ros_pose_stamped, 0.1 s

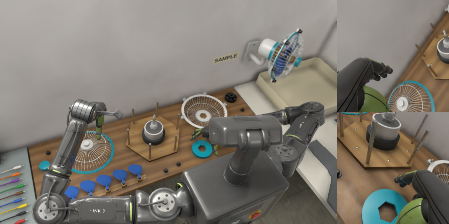R 370 -145 39, -13 26 -96, 90 43 0, 96, tips 14 -26 116, 21 112 122, 4 113 124, -10 41 68, -21 38 63. L 449 297 315, 0 0 -100, -91 42 0, 96, tips 15 12 123, 21 -106 124, 4 -106 125, -13 -107 122, -28 -104 102. Base. Camera -281 403 1222, 58 -31 -76, -41 -91 6
right_pose: {position: {x: 0.3699, y: -0.1446, z: 0.0394}, orientation: {x: -0.526, y: -0.837, z: -0.080, w: 0.125}}
right_gripper: {position: 0.0960}
right_thumb: {thumb_x: 0.0136, thumb_y: -0.0263, thumb_z: 0.1165}
right_index: {index_x: 0.0215, index_y: 0.1119, index_z: 0.1217}
right_middle: {middle_x: 0.0041, middle_y: 0.1132, middle_z: 0.1244}
right_ring: {ring_x: -0.0102, ring_y: 0.0407, ring_z: 0.0675}
right_little: {little_x: -0.0210, little_y: 0.0384, little_z: 0.0634}
left_pose: {position: {x: 0.4494, y: 0.2972, z: 0.3151}, orientation: {x: -0.539, y: 0.842, z: -0.001, w: 0.001}}
left_gripper: {position: 0.0960}
left_thumb: {thumb_x: 0.0151, thumb_y: 0.0120, thumb_z: 0.1231}
left_index: {index_x: 0.0211, index_y: -0.1057, index_z: 0.1242}
left_middle: {middle_x: 0.0040, middle_y: -0.1062, middle_z: 0.1253}
left_ring: {ring_x: -0.0125, ring_y: -0.1069, ring_z: 0.1215}
left_little: {little_x: -0.0281, little_y: -0.1044, little_z: 0.1022}
base: {forward: 0.0000, left: 0.0000, turn_left: 0.000}

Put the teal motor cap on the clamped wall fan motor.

right_pose: {position: {x: 0.3716, y: -0.1458, z: 0.0395}, orientation: {x: -0.526, y: -0.837, z: -0.080, w: 0.125}}
right_thumb: {thumb_x: 0.0131, thumb_y: -0.0266, thumb_z: 0.1169}
right_index: {index_x: 0.0219, index_y: 0.1114, index_z: 0.1213}
right_middle: {middle_x: 0.0041, middle_y: 0.1134, middle_z: 0.1243}
right_ring: {ring_x: -0.0102, ring_y: 0.0408, ring_z: 0.0672}
right_little: {little_x: -0.0206, little_y: 0.0388, little_z: 0.0636}
left_pose: {position: {x: 0.4494, y: 0.2970, z: 0.3152}, orientation: {x: -0.539, y: 0.842, z: -0.001, w: 0.001}}
base: {forward: 0.0000, left: 0.0002, turn_left: 0.000}
